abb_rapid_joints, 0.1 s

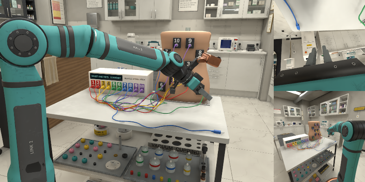R joints 62 -3 109 -41 36 57, 308 -662 139, -4 -76 -64, 100 -6 0, 21. Camera -531 -265 411, 96 -10 -27, -10 -100 0
MoveAbsJ [62.4,-3.2,108.6,-41.2,36.4,56.6], vmax, fine, tool0;
g_MoveTo 20.9;

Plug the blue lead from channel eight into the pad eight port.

MoveAbsJ [63.0,-2.0,112.2,-52.2,40.8,74.1], vmax, fine, tool0;
